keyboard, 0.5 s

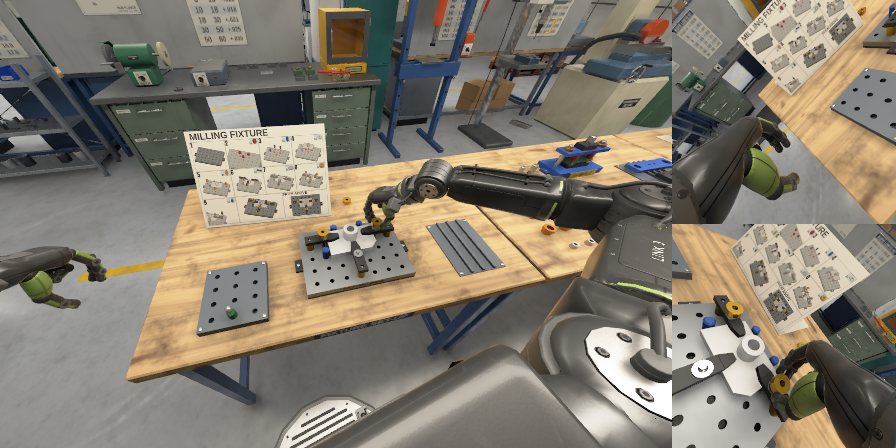R 120 476 467, -1 100 0, -67 -1 74, 24, tips 15 27 124, 24 67 126, 6 67 125, -10 43 56, -22 42 51. L -488 411 219, 1 100 -1, -4 -1 -100, 39, tips 15 -20 124, 24 -74 125, 6 -74 125, -10 -40 66, -21 -39 59. Base. Head -23 46. Camera 572, 0 72 69, 100 0 0

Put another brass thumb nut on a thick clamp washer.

R> e48 x15
